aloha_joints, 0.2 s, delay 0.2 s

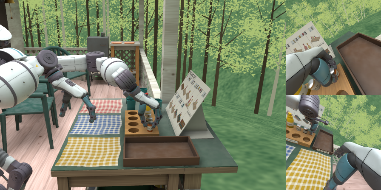R joints 123 48 -68 125 63 -96 70, 683 -119 198, 0 0 -100, 100 0 0, 119, tips 21 -14 152, 30 130 154, 6 130 155. L joints 129 33 -94 85 56 -77 76, 938 134 82, 2 0 -100, -95 -32 -2, 20, tips 21 -37 153, 34 -77 155, 9 -79 155. Torso joints 286. Base. Camera 1215 -1056 633, -24 92 -31, 97 26 1
[2.252, 0.577, -1.634, 1.487, 0.979, -1.342, 1.322, 0.17, 0.021, -0.037, 0.153, 0.034, -0.077, 0.155, 0.009, -0.079, 0.155, 2.140, 0.836, -1.195, 2.176, 1.100, -1.681, 1.225, 1.00, 0.021, -0.014, 0.152, 0.030, 0.130, 0.154, 0.006, 0.130, 0.155, 0.286, 0.000, 0.000, 0.000]

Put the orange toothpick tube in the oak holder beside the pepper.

[2.251, 0.576, -1.634, 1.487, 0.979, -1.341, 1.323, 0.32, 0.021, -0.027, 0.153, 0.034, -0.089, 0.155, 0.009, -0.089, 0.154, 2.140, 0.836, -1.195, 2.176, 1.100, -1.681, 1.225, 1.00, 0.021, -0.014, 0.152, 0.030, 0.130, 0.154, 0.006, 0.130, 0.155, 0.286, 0.000, 0.000, 0.000]
